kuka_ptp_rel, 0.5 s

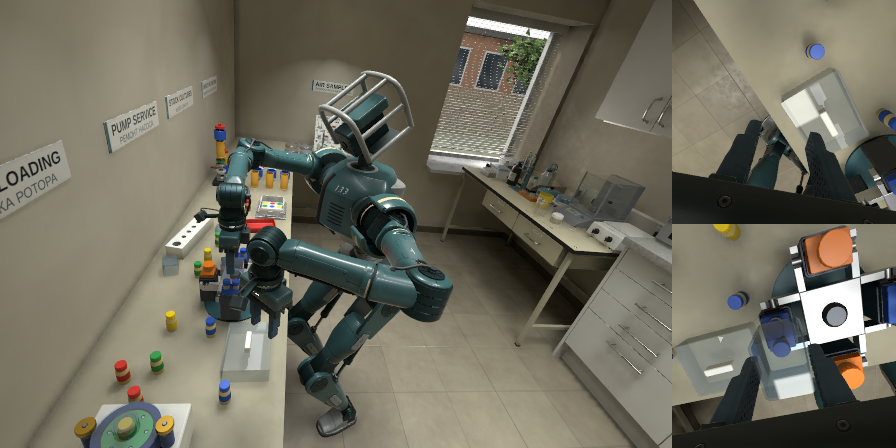R joints 104 -4 -97 73 -75 87 -86, 441 98 203, 0 0 -100, -30 -95 0, 46. L joints 116 71 -108 109 -79 94 -113, 408 350 214, -1 0 -100, 49 -87 0, 44. Torso joints 356. Base. Camera 534 849 762, -41 -78 -48, -91 39 14

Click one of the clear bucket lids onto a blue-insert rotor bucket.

R: PTP_REL {A1 -0.44, A2 -1.59, A3 -0.16, A4 -2.12, A5 -0.34, A6 0.12, A7 -1.74}
R: GRIP(38.5)
L: PTP_REL {A1 -0.03, A2 0.05, A3 -0.01, A4 -0.04, A5 -0.01, A6 -0.02, A7 -0.09}
